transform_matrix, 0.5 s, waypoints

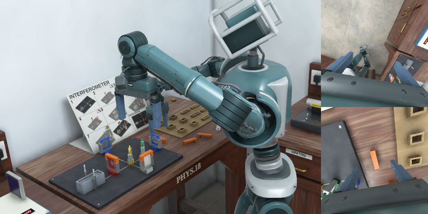R 431 -418 925, 0 1 -100, -58 -81 0, 83. L 360 378 1329, 0 1 -100, 89 -46 0, 110. Base. Camera 137 1479 1824, 13 -91 -38, -99 -12 -7
right matrix: 0.814 -0.581 -0.004 0.431 -0.581 -0.814 0.006 -0.418 -0.006 -0.003 -1.000 0.925; gripper: 0.083
left matrix: 0.463 0.886 0.003 0.360 0.886 -0.463 0.009 0.378 0.010 -0.001 -1.000 1.329; gripper: 0.110
base: 0.000 0.000 0.000

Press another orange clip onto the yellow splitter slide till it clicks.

right matrix: 0.818 -0.575 0.001 0.430 -0.575 -0.818 0.002 -0.420 0.000 -0.002 -1.000 0.897
left matrix: 0.463 0.886 0.003 0.360 0.886 -0.463 0.010 0.378 0.010 -0.001 -1.000 1.329
